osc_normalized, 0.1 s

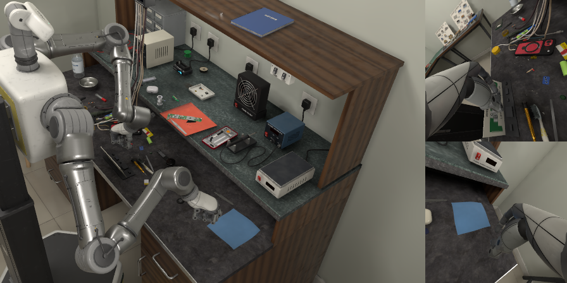R 388 -520 134, 0 0 -100, 69 -72 0, 8, tips 17 33 122, 19 68 124, 7 47 80, -11 44 71. L 385 23 103, -3 -5 -100, 31 -95 4, 0, tips 18 -40 122, 19 -62 123, 7 -47 72, -11 -45 64. Base. Camera -344 -1241 1341, 55 55 -63, 75 -65 9

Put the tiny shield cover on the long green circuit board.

[0.000, 0.000, 0.000, 0.000, 0.000, 0.000, 0.84, 0.000, 0.000, 0.000, 0.000, 0.000, 0.000, 0.000, 0.000, 0.000, 0.000, 0.000, 0.000, 0.036, -0.029, 0.035, -0.039, -0.061, 0.213, 1.00, 0.000, 0.000, 0.000, 0.000, 0.000, 0.000, 0.000, 0.000, 0.000, 0.000, 0.000, 0.000, 0.000, 0.000, 0.000]
